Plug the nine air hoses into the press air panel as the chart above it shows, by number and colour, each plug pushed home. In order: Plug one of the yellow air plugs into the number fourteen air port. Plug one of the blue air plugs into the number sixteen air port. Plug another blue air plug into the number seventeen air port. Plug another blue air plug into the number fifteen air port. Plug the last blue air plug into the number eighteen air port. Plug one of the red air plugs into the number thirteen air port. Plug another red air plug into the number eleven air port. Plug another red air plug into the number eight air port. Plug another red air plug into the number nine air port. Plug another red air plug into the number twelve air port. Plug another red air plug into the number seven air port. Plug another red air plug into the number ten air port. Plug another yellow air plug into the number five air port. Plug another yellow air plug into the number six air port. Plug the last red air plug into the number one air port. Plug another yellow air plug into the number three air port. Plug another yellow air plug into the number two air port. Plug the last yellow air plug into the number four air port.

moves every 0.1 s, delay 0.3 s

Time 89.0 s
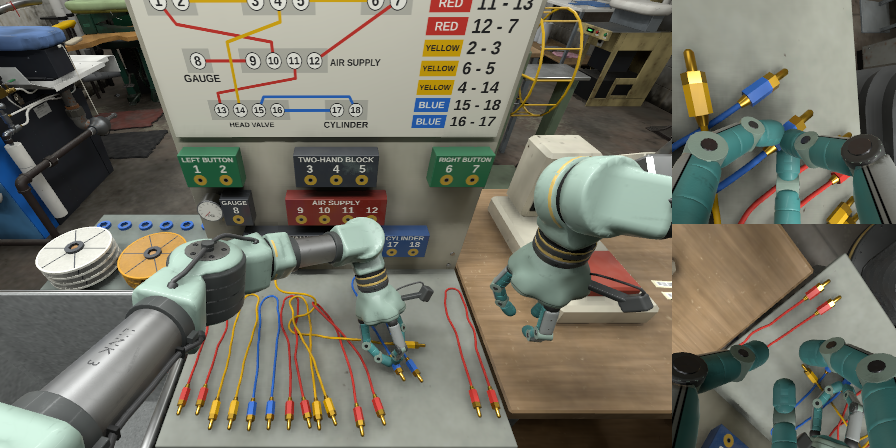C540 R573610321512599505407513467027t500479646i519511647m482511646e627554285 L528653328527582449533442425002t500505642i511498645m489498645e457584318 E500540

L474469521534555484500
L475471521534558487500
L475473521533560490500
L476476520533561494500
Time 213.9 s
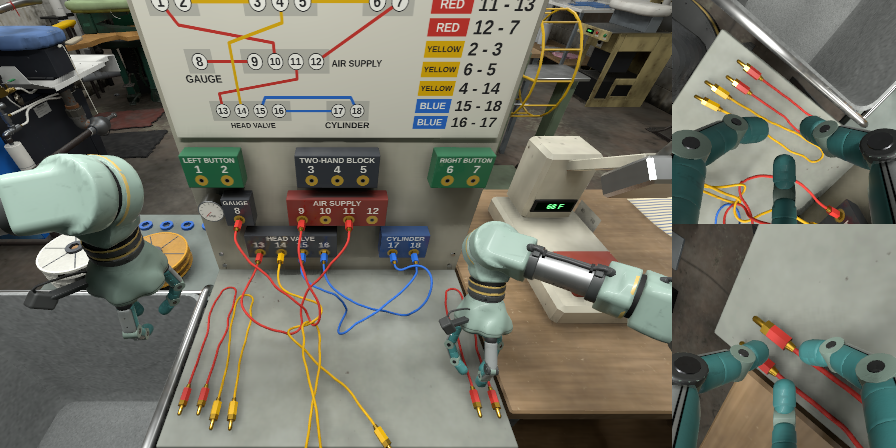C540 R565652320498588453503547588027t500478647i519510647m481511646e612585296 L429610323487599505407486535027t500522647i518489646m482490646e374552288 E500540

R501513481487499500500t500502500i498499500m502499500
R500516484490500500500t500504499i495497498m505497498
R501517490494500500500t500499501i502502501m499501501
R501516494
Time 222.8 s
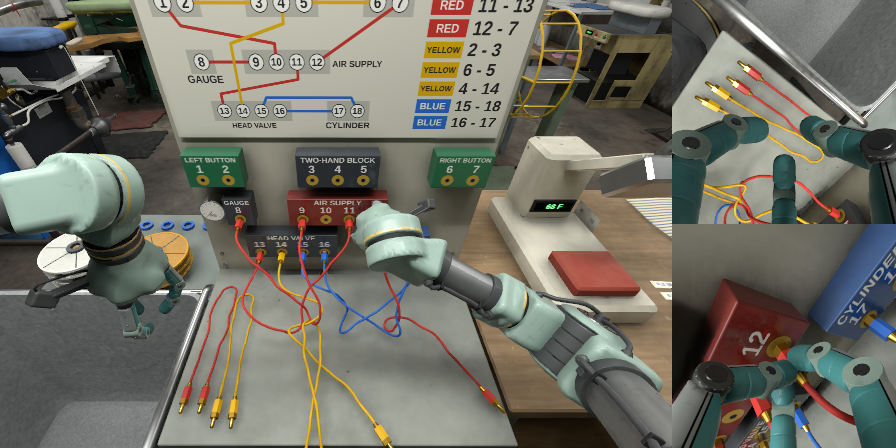C540 R520611379500555584501584445002t500502639i511505646m489506646e581604306 L429609323487599505407486535027t500522647i518489646m482490646e374552289 E500540

hold
hold
Rt500508494m532481472
hold
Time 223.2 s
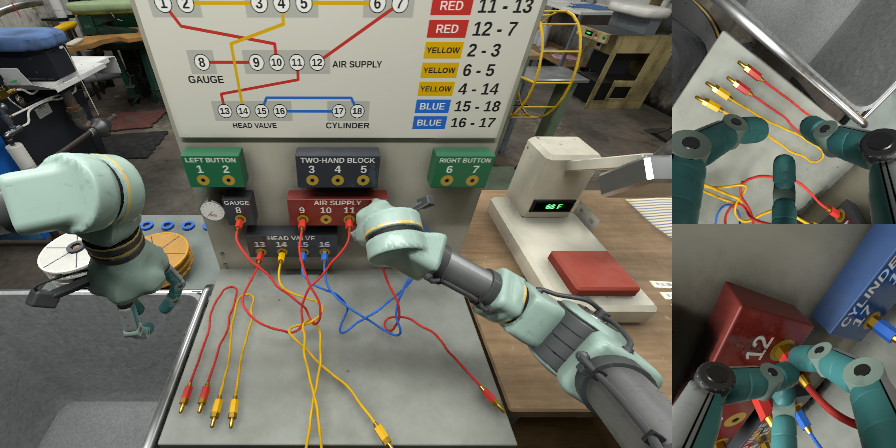C540 R520611381500556583501583444004t500504637i511506646m489507646e581603307 L429609324487599505407486535027t500522647i518489646m482490646e374552289 E500540

hold
R503497501502501500500t500504497i471483476m529483476
R501498496t500489504i487492489m513492489
R501499495t500475509i507504499m492504499
R501497494t500470509i515510501m485509501
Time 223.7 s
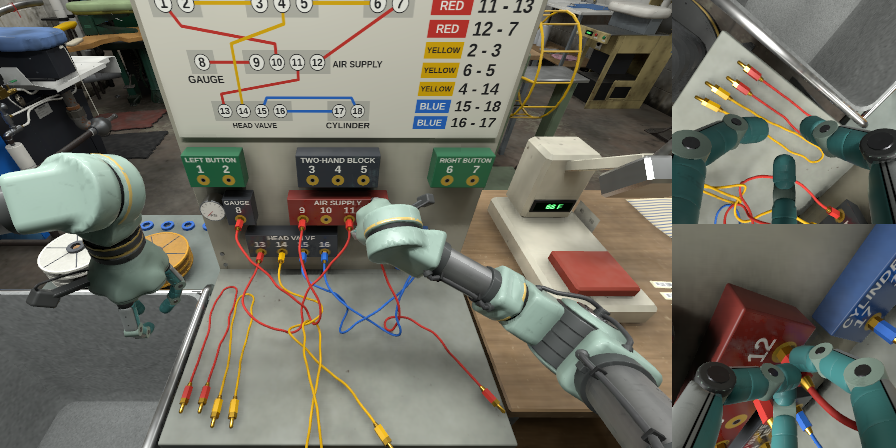C540 R520611381500557582501582443005t500505636i511507646m489507646e581602307 L429609324487599505407486535027t500522647i518489646m482490646e374552289 E500540

R501496490t500475506i517512502m483511502
R501495485500500501500i511507502m489507502
R503490477499502502500t500489503i504502501m496503501
R505488468497504505500t500494501
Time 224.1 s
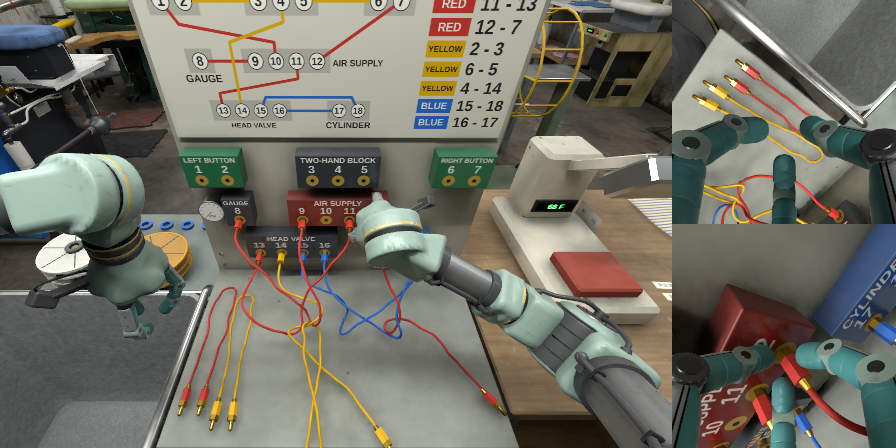C540 R520611379500556583501583444027t500481644i520512645m480511645e581603305 L429610323487599505407486535027t500522647i518489646m482490646e374552287 E500540

R510487459492510511500t500499500m501500500
R516488455487517517500t500501500e484517493
R520490458484522520500t500502500e481515495
R521493464485523519500e488505500
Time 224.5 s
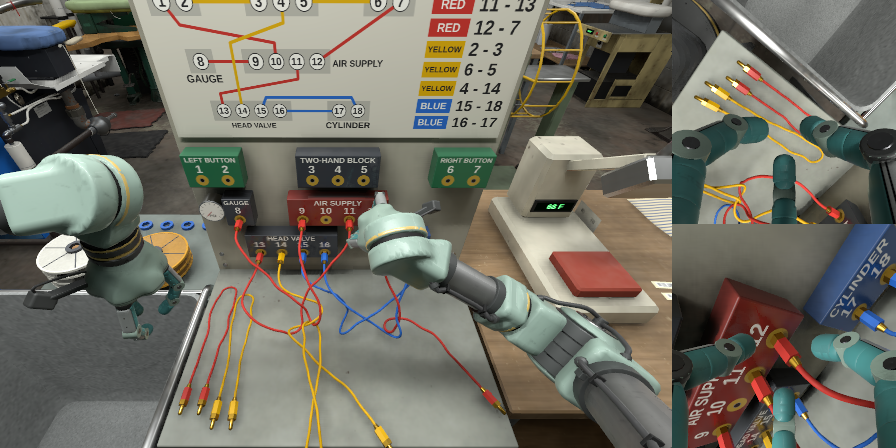C540 R521609372501557582497582443047t500468647i527516647m473516647e581605304 L429609323487599505407486535027t500522647i518489646m482490646e374552288 E500540

R518495471486522518500e509483509
R518497475487521517500t500501500i499499500m500499500e531458517
R522499473484526518500t500505500i495497500m504497500e552427523
R529504466480535521500t500505500e562409520
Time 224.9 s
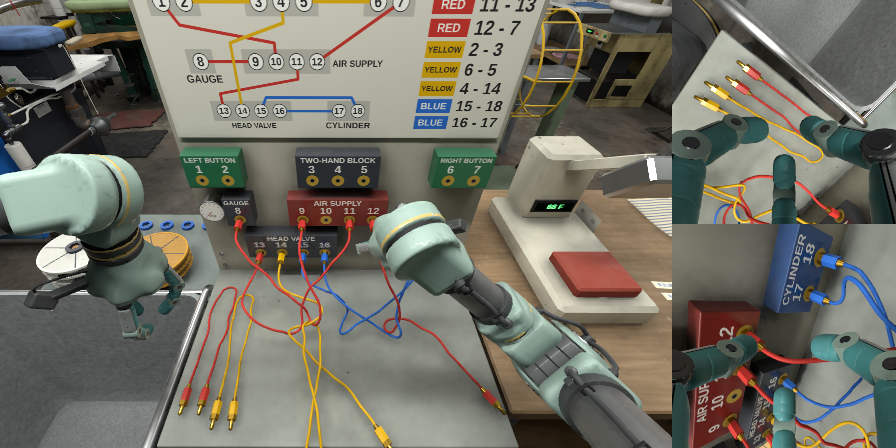C540 R526607360504569572469569435046t500469647i527516647m474516647e576610302 L429610323487599505407486535027t500522647i518489646m482490646e374552288 E500540

R536511459476546523500t500505500i495497500m504498500e559404513
R540516456474554524500t500505500i495497500m504498500
R541523456474558521500t500502500i499499500m502499500
R539527459475560517500t500508497i490494496m510494496
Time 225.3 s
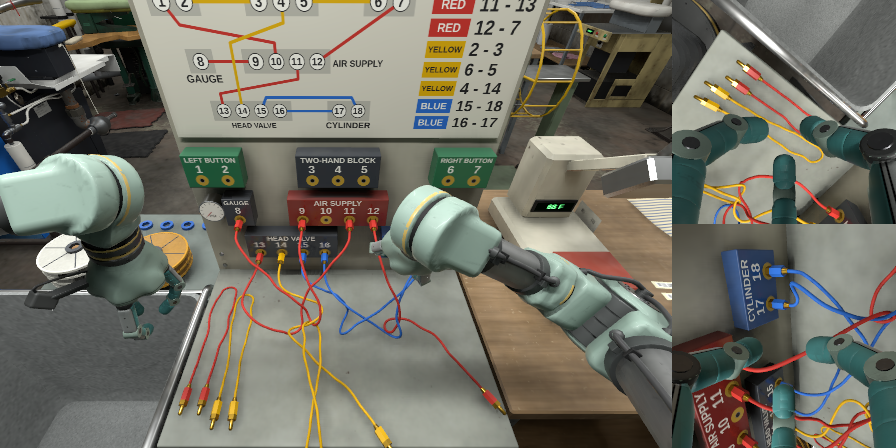C540 R532608351507581558439550438037t500474647i523513647m477513647e589593307 L429610323487599505407486535027t500522647i518489646m482490646e374552288 E500540

R538533463476560511500t500501500i498499500m502498500e525482488
R537539466477561506500t500505498i492496497m506496497e520493488
R538545469479561501500t500498501i503502501m498501501e515501489
R538550471480561496500t500498501i503502501m498502501e511508490
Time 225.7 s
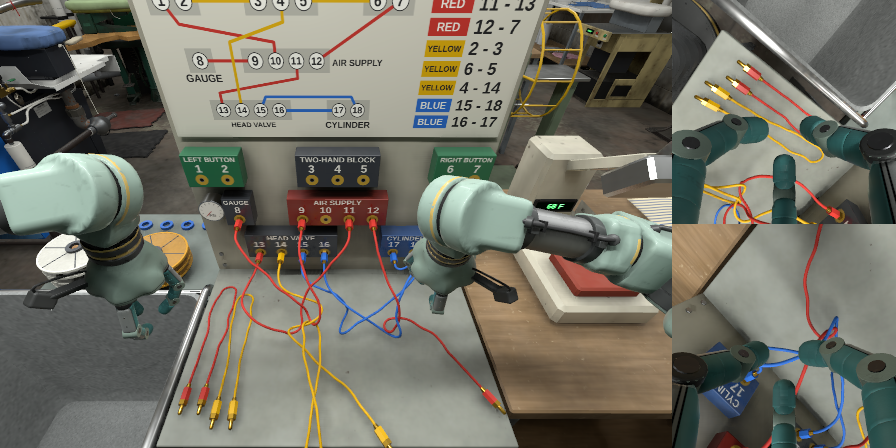C540 R545615338514595528405521477022t500481645i516509645m483510645e603572307 L429609323487599505407486535027t500522647i518489646m482490646e374552288 E500540

R537556473481560491500m497502502e507514492
R537561475482559486500e501519495
R534560478484553484500
R529553482487544484500
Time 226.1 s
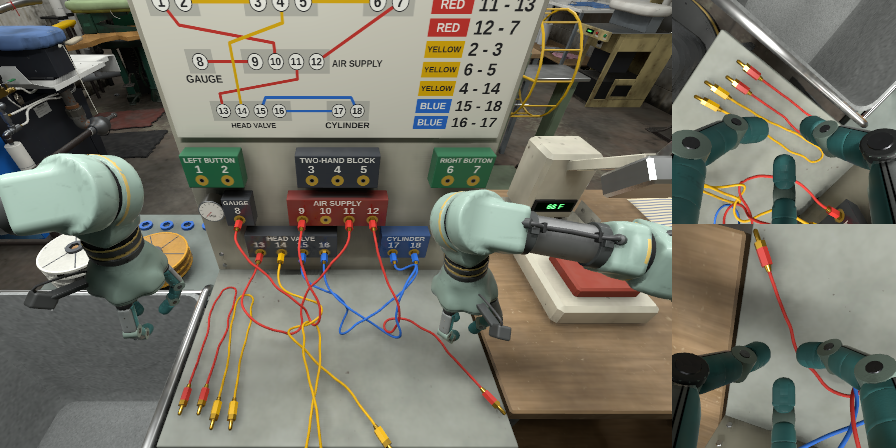C540 R556629328520598494409521535025t500479646i517510646m482510646e609570304 L429610323487599505407486535027t500522647i518489646m482490646e374552288 E500540

R521538488491531488500
R512522493495518492500
hold
hold
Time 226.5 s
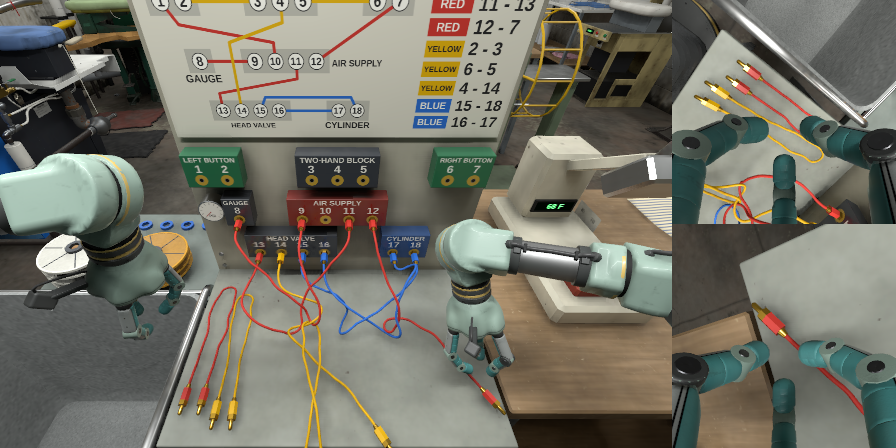C540 R566647320524591465444542572026t500479646i518510646m482511646e609576302 L429609323487599505407486535027t500522647i518489646m482490646e374552287 E500540

hold
hold
hold
hold
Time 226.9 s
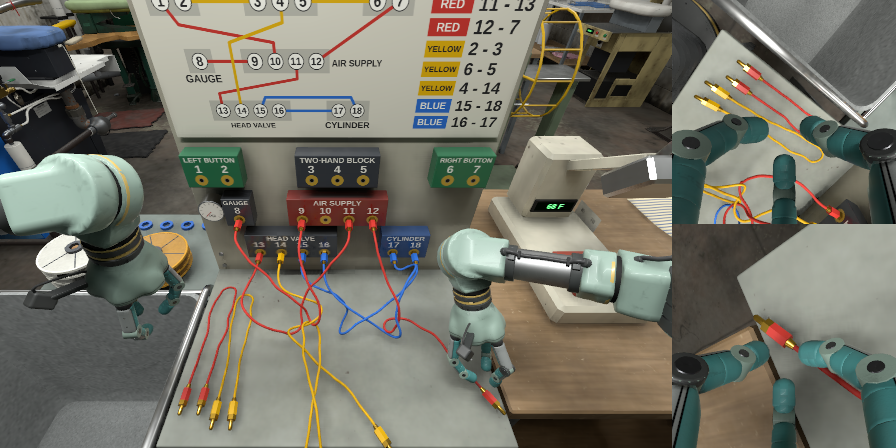C540 R568651319524588460455547576026t500479646i518510646m482511646e608578302 L429609323487599505407486535027t500522647i518489646m482490646e374552288 E500540

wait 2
R505503491495499497500
R509508484490498494500t500504499i495497498m505497498
R511514482489497493500t500502500i499499500m502499500
R508517485491498495500t500505498i494496497m506496497
R505517491t500499501i501501501m499501501
R503516495m498501501
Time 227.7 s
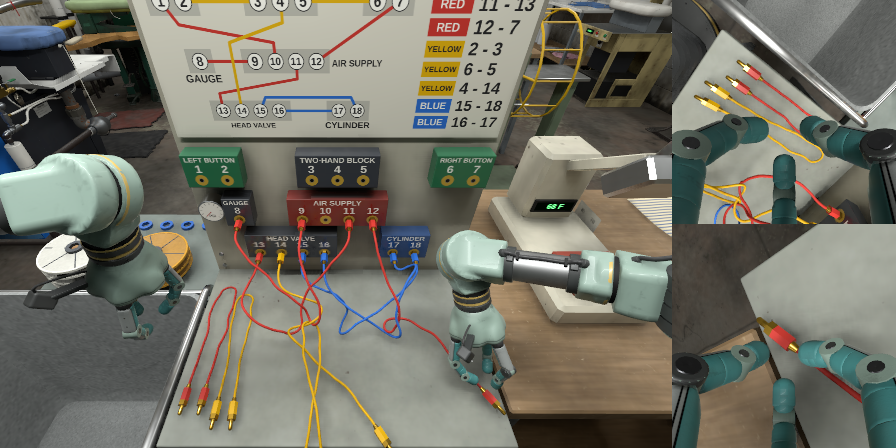C540 R569652318526586457455551574024t500480646i517510646m482510646e607578303 L429609323487599505407486535027t500522647i518489646m482490646e374552288 E500540

R501513497t500498501
R501511498
R500507499
hold
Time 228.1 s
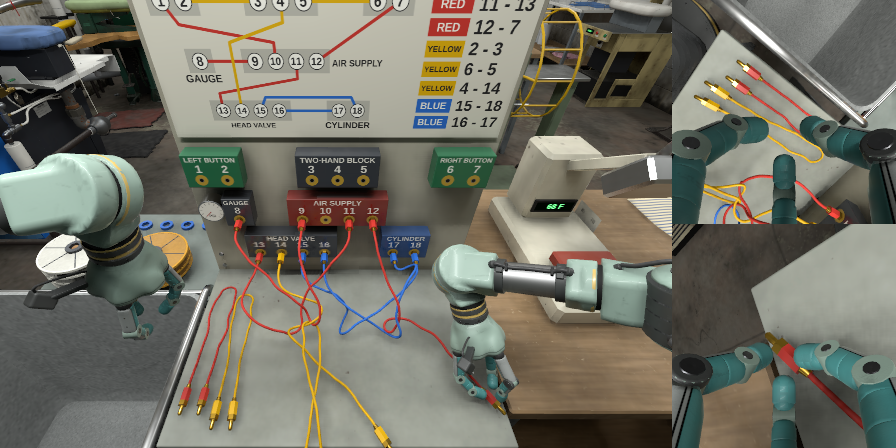C540 R571657314531581451456558569021t500481646i516509646m484509646e605581303 L429609323487599505407486535027t500522647i518489646m482490646e374552287 E500540

hold
Rm500502501
Rt500504500i497500501m503501501
Rt500505500m504500501
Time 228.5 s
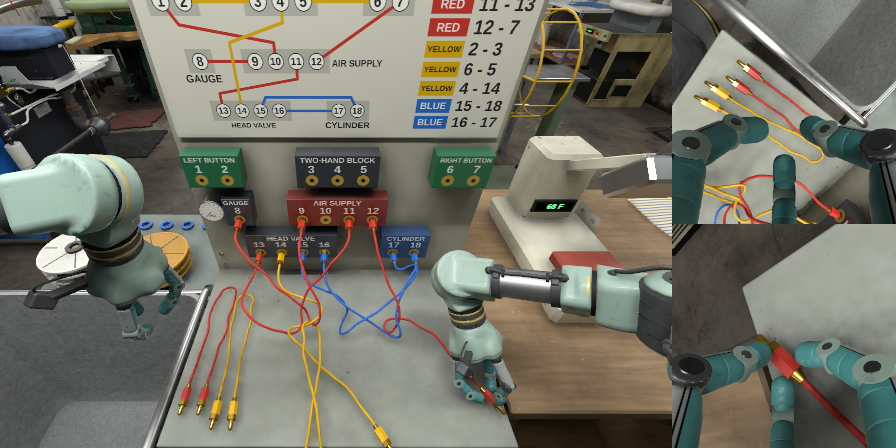C540 R571660314531581451456558569022t500481647i516508646m483508646e604583303 L429609323487599505407486535027t500522647i518489646m482490646e374552288 E500540

Rt500505500i496500501m504500501
Rt500505500i500502500m500502500
Rt500503498i495499498m505500498
Rt500508496i488495494m512495494
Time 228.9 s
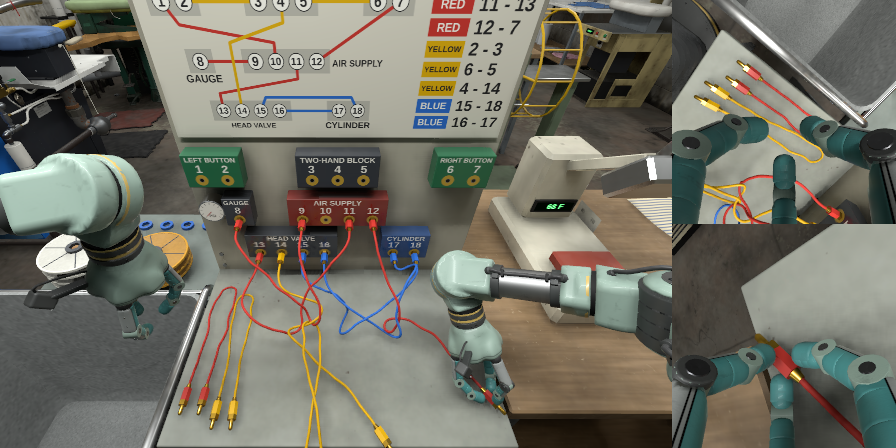C540 R571660314531581451456558569016t500484647i515507646m485507646e604584303 L429609323487599505407486535027t500522647i518489646m482490646e374552288 E500540

Rt500503498i492497497m508497497
Rm507498497
Ri494500498
R501496498
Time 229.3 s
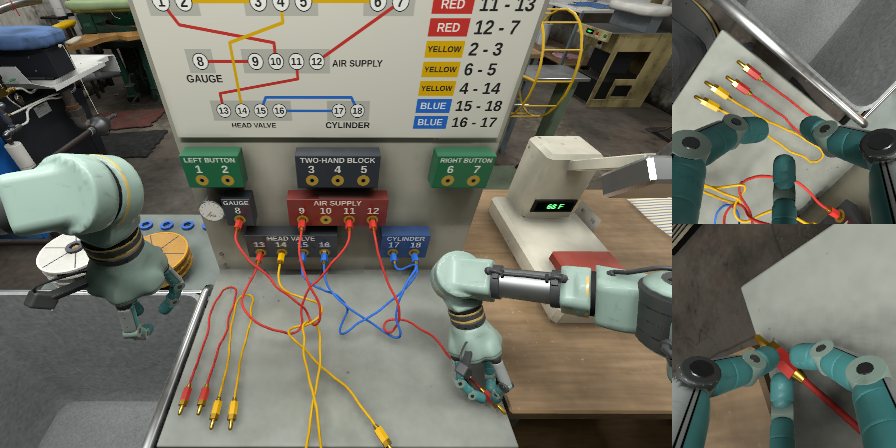C540 R571660314531581451456558569011t500487646i513505645m487506646e604584303 L429609323487599505407486535027t500522647i518489646m482490646e374552288 E500540

R501491498
R501485498
R501481499i495499498m505499498
R501484499t500501499i495498497m505499498
Rt500502499i494498497m506498497
Rt500503498i493497496m507498496
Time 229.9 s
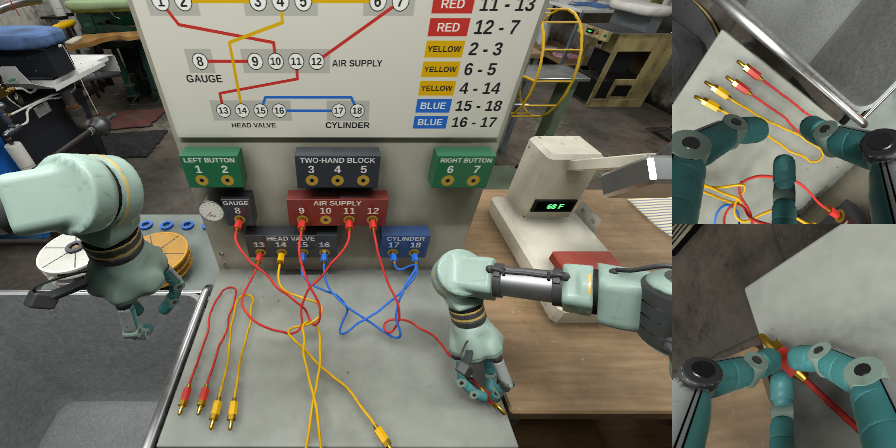C540 R571659314531581451456558569008t500489645i511505645m488505645e605582303 L429609323487599505407486535027t500522647i518489646m482490646e374552288 E500540

Ri492497496m509497496
Rt500503498i491497495m509497495
Rt500503499i490497495m510497495
Rt500503499i488497494m511496494
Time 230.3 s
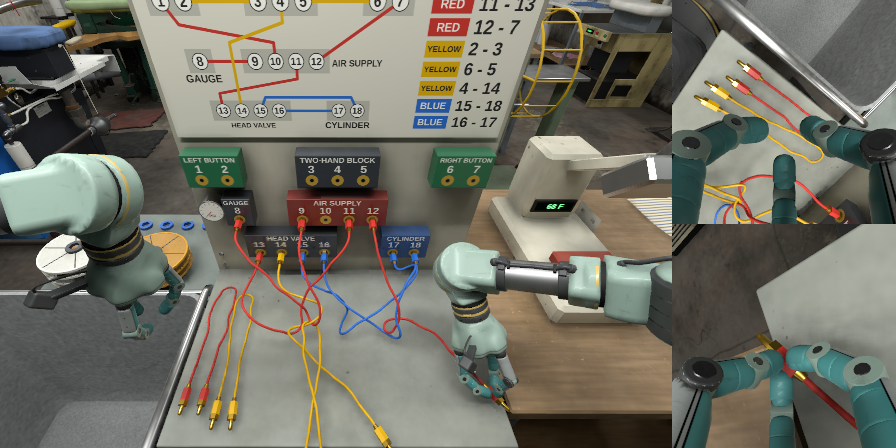C540 R572655314531581451456558569006t500491644i511504645m488504645e605580303 L429609323487599505407486535027t500522647i518489646m482490646e374552288 E500540

R500495499500499501500t500503499i487496494m512496494
R500484501501494504500t500504498i487496493m513495493
R500467503502487508500i486495492m514495492
R499443508505475515500t500505497i485495491m515495491
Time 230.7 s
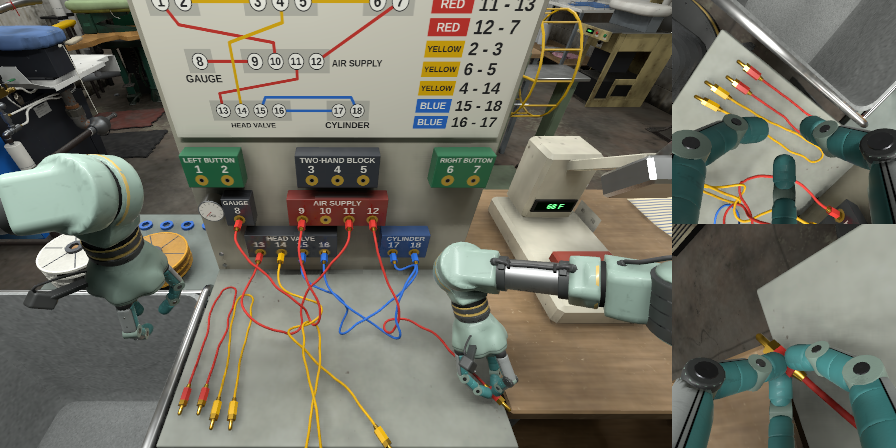C540 R572655314531581451456558569004t500494642i511503644m489503644e605579303 L429609323487599505407486535027t500522647i518489646m482490646e374552287 E500540

R498424512506464520500i484494490m516494490
R498411517508454523500t500506497i483494490m517494490e525457488
R498407520509447523500
R498409524511441521500
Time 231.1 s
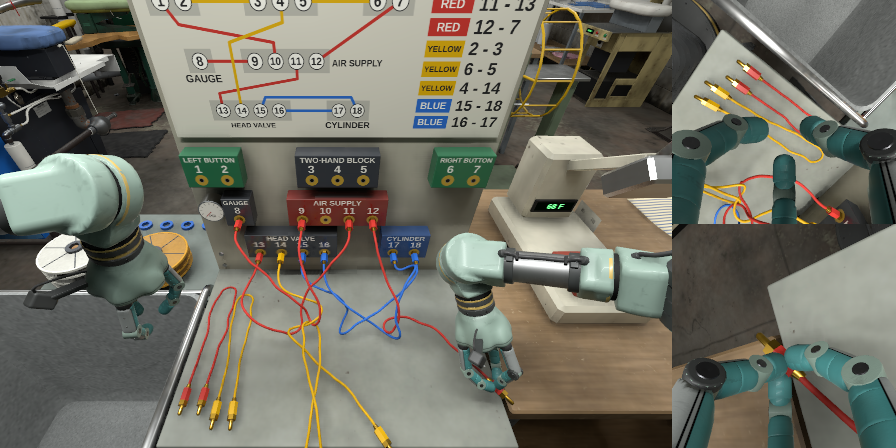C540 R571648315530584455445554564003t500494642i511503645m489503644e608575303 L429609323487599505407486535027t500522647i518489646m482490646e374552287 E500540

R498414528513437518500t500505497e517466487
R497420532514434513500e514469488
R497428535516433508500
R497437537517432503500e507491493
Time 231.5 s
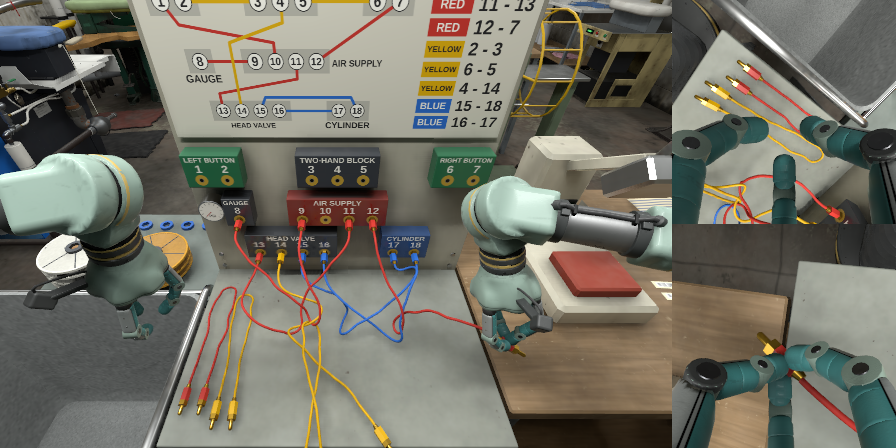C540 R571624321526593475413534536003t500495642i511503645m488503645e616561298 L429609323487599505407486535027t500522647i518489646m482490646e374552288 E500540

R498447539518433498500e505506496
R498457542520434493500
R498467545521436488500
R497476548523438484500
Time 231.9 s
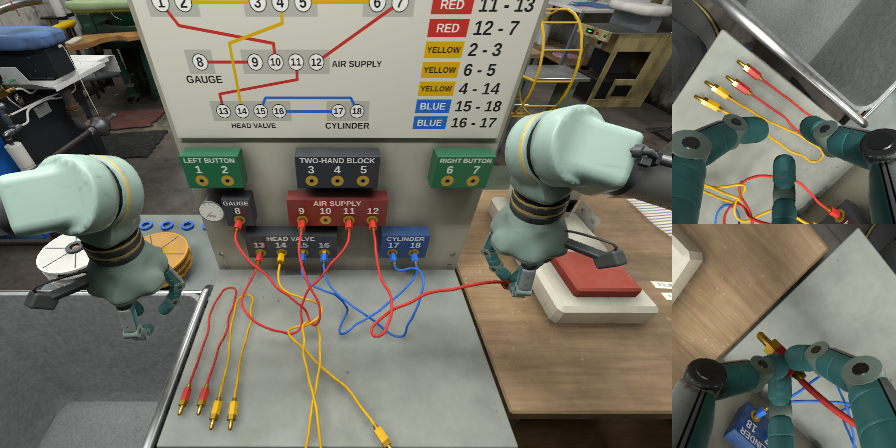C540 R569599333517598510408519467003t500495642i511503645m488503645e620554295 L429610323487599505407486535027t500522647i518489646m482490646e374552288 E500540

R497485550523443481500
R498493550521453482500e474570510
R500500547517465485500e468567511
R501504539511478490500e468553511
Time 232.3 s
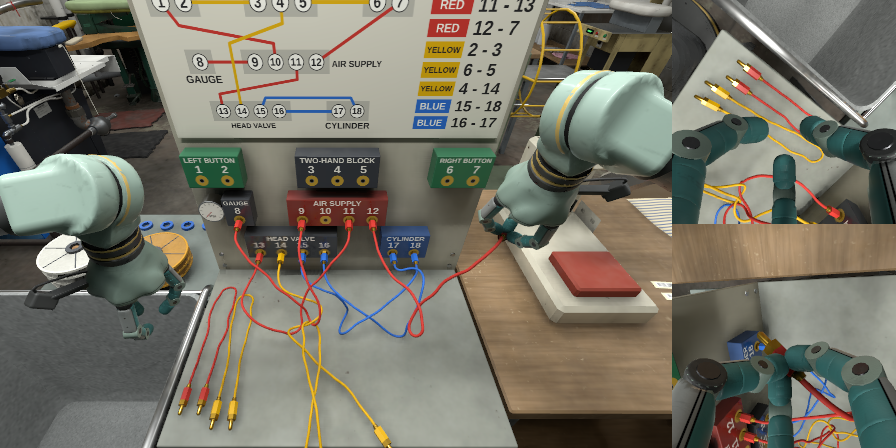C540 R568587348508592539451538422003t500495642i511503645m488503645e620562295 L429610323487599505407486535027t500522647i518489646m482490646e374552288 E500540

R502506530
R501504517503495497500
hold
hold
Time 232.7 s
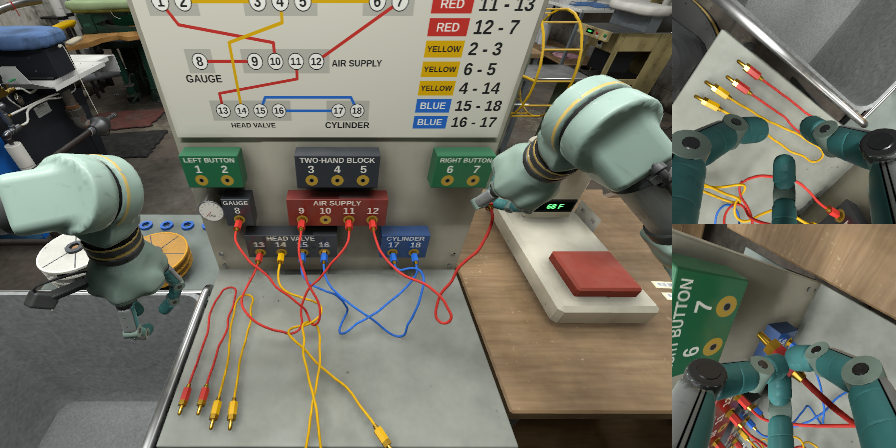C540 R567585364500581558494558419003t500495642i511503645m488503645e612580298 L429609323487599505407486535027t500522647i518489646m482490646e374552288 E500540

hold
hold
hold
hold
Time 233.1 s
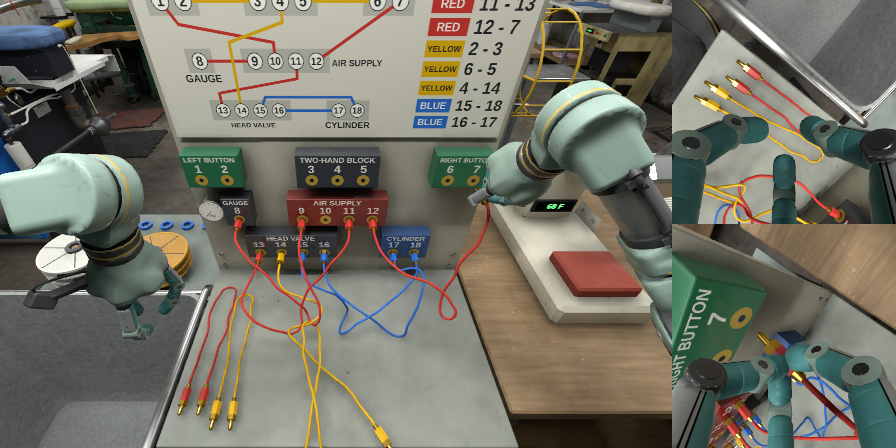C540 R568586368500580560500560420003t500495642i511503645m488503645e609585299 L429609323487599505407486535027t500522647i518489646m482490646e374552287 E500540

hold
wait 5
R501498505500498500500
R501498511500497500500
R501498515500496500500
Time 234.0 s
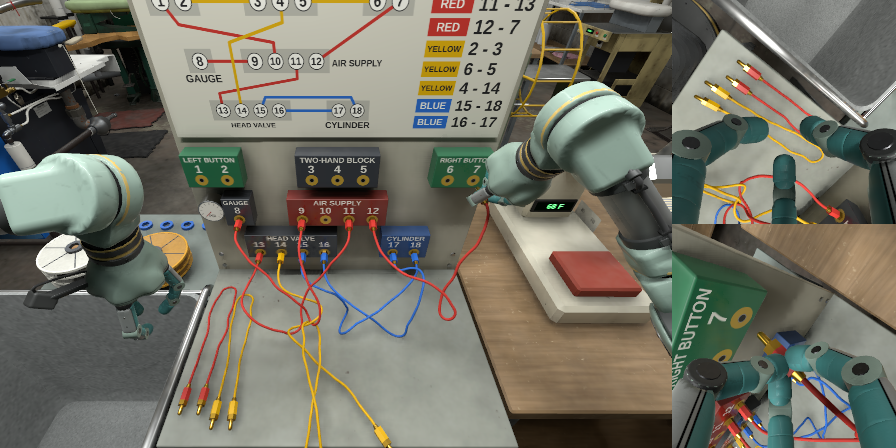C540 R567587368500580560500560420003t500495642i511503645m488503645e609585299 L429609323487599505407486535027t500522647i518489646m482490646e374552288 E500540

R500498516
R501498515
R501498515
R501497514
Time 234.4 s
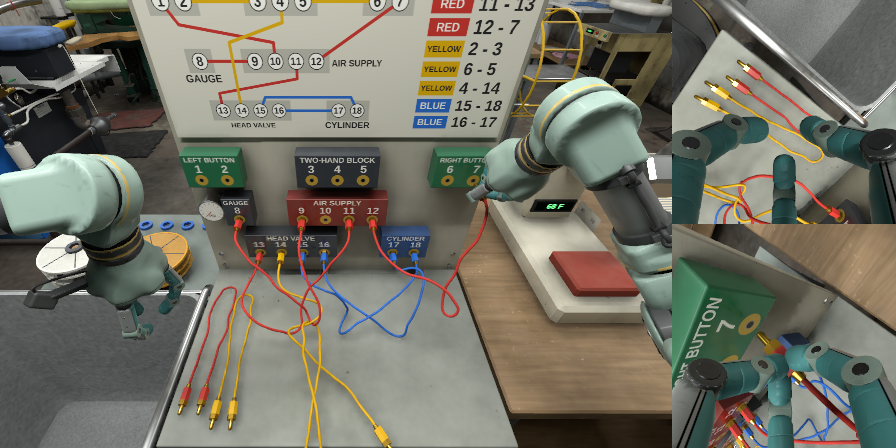C540 R568586372498580560502560420003t500495642i511503645m488503645e607586300 L429609323487599505407486535027t500522647i518489646m482490646e374552288 E500540

R501497512
R501498509501501500500
hold
hold
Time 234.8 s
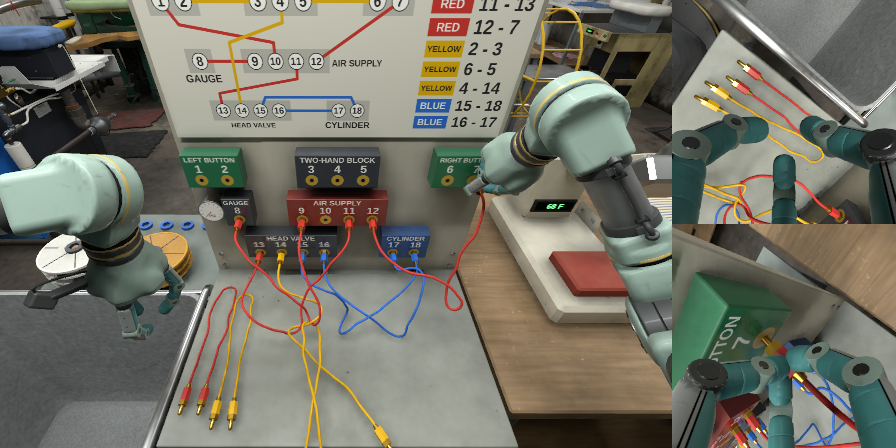C540 R568586377498580560503560420002t500496641i510504645m488504645e604586302 L429609323487599505407486535027t500522647i518489646m482490646e374552288 E500540

Ri484492489
hold
hold
R501498501
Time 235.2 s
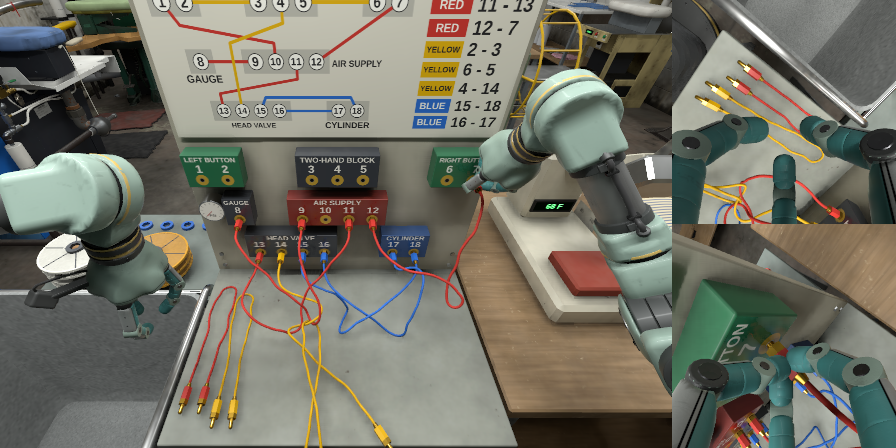C540 R568586379498580560502560420002t500497641i510505645m488504645e602587304 L429609323487599505407486535027t500522647i518489646m482490646e374552288 E500540

R501498501502500500500t500505496i480489486m521490486
R501498500507500500500t500513491i472484476m529485476e494515497
R501499500514501500500t500514490i470484475m530485475
R501499499521502500500t500512491i470484474m531485474
R502499499526502500500
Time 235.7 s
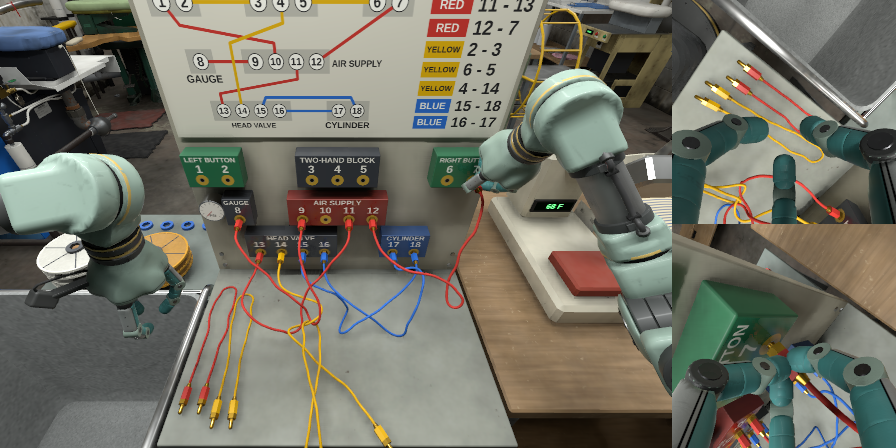C540 R568586379498580560502560420002t500497640i510505645m489504645e602587304 L429609323487599505407486535027t500522647i518489646m482490646e374552288 E500540

R502498501527502500500t500510493m531484474
R502497504524502500500
R502496507517502499500
R502495510
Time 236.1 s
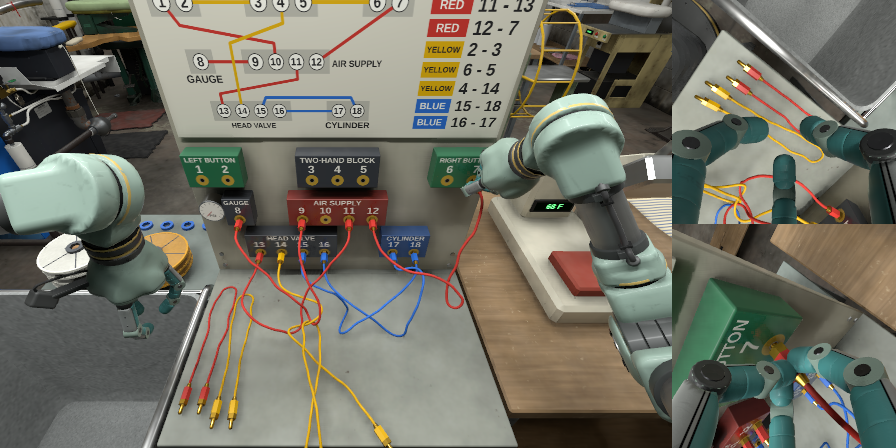C540 R568586378498569572502572431001t500501638i510506645m488505645e601596300 L429609323487599505407486535027t500522647i518489646m482490646e374552288 E500540

R502495511504501500500
R502494510500500500500t500508494m532484473
R502494510499500500500
R503494509499501500500
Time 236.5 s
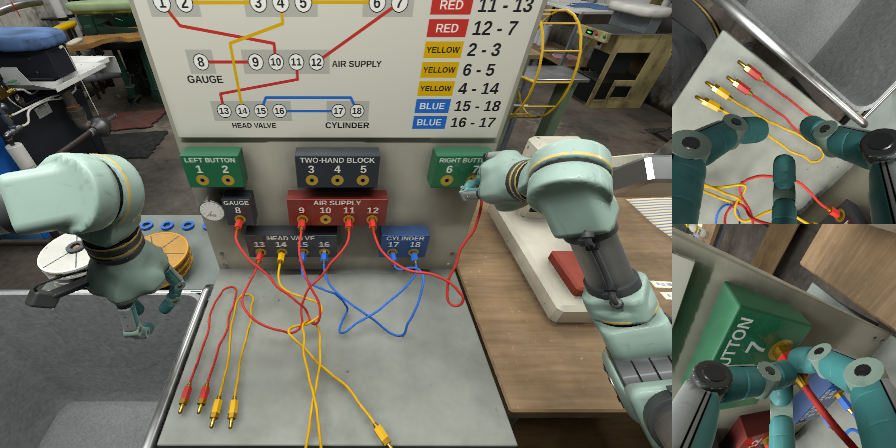C540 R568586380500554584501584446002t500502638i510506645m488505645e600605295 L429609323487599505407486535027t500522647i518489646m482490646e374552289 E500540

Ri470481474
Rt500505496
R503495506
hold
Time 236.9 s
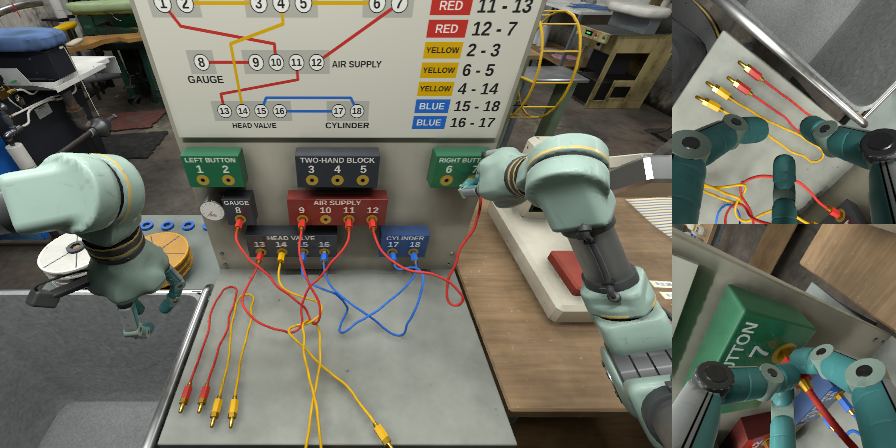C540 R568586381499556583502583444004t500504636i510508645m488506646e600603297 L429609324487599505407486535027t500522647i518489646m482490646e374552289 E500540

Rt500504497
hold
Rt500504498i470481474m531483473 L501499500500498500500
R501497500t500497502i478485482m524487481 L503498500498489500500
R500498496t500484508i494495495m508496494 L505498500496477499500
